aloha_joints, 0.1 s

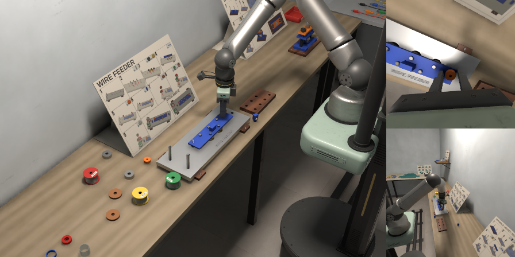R joints 16 47 60 116 -54 51 -134, 438 224 65, 0 0 -100, 47 -88 0, 35. Torso joints 501. Base. Camera -333 1532 1201, 44 -64 -63, -82 -57 0
[0.284, 0.821, 1.041, 2.017, -0.945, 0.892, -2.342, 0.31, 0.501, 0.000, 0.000, 0.000]

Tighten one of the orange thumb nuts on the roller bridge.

[0.282, 0.819, 1.040, 2.018, -0.945, 0.891, -2.340, 0.32, 0.501, 0.000, 0.000, 0.000]
